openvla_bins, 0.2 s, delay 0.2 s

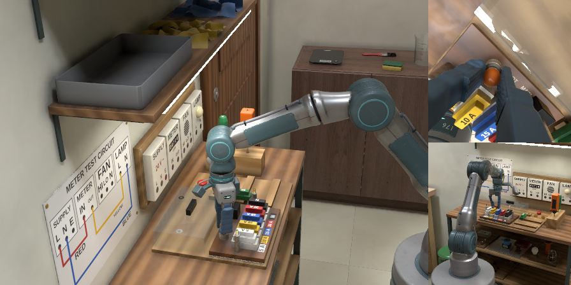R 25 224 1575, 3 89 46, -22 -44 87, 20. Base. Camera 984, -4 -89 -45

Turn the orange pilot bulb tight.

128 128 128 128 128 128 100 128 128 128
